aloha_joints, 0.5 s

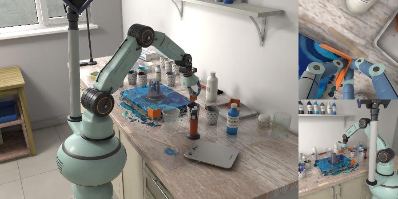R joints -13 34 89 -9 30 105, 627 135 1005, 37 3 -93, 8 -100 0, 0, tips 0 -9 146, 5 4 146, -5 4 145. Torso joints 311. Base. Camera -422 -1382 1800, 40 82 -41, 89 -45 -2
[-0.233, 0.599, 1.559, -0.156, 0.522, 1.834, 0.00, 0.000, -0.009, 0.146, 0.005, 0.004, 0.146, -0.005, 0.004, 0.145, 0.311, 0.000, 0.000, 0.000]

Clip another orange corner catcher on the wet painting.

[-0.222, 0.652, 1.523, -0.087, 0.538, 1.800, 0.16, 0.000, 0.012, 0.133, -0.020, -0.011, 0.124, 0.020, -0.012, 0.123, 0.311, 0.000, 0.000, 0.000]
